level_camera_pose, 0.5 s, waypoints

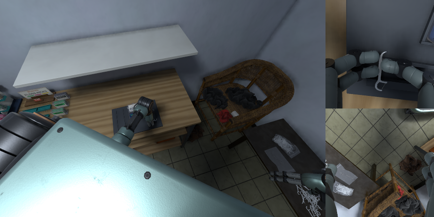R 554 625 7, 0 100 0, -91 0 41, 126, tips 0 -75 146, 12 74 147, -12 74 147. L -96 802 384, 0 100 0, -39 0 92, 1, tips 0 10 129, 12 -9 130, -12 -8 130. Base. Head 24 58. Camera 819, 0 85 53, 100 0 0
R638656252500600500409500541126t500500500i500500500m500500500 L476700346500600500461500592001t500500500i500500500m500500500 B500500500 E500500

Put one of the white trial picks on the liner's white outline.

L475697347503600501444501583000t500498499i500503500m500502499 B500499500
